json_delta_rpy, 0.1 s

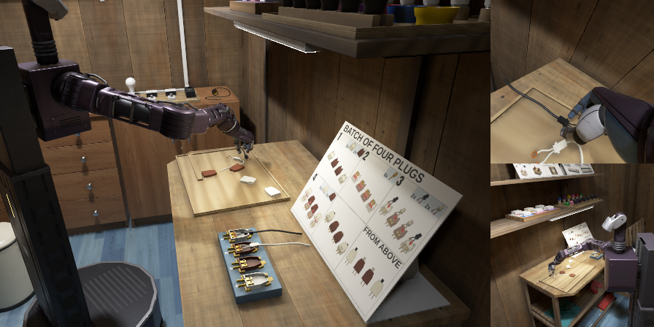R 556 -344 43, 12 20 -97, 85 -52 0, 9, tips 12 24 105, 12 55 106, 6 37 63, -8 34 55, -18 33 50. Base. Camera -349 -1250 587, 64 64 -42, 70 -72 -2

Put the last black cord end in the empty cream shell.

{"arm": {"position": {"x": 4.3, "y": 2.4, "z": -3.0}}}
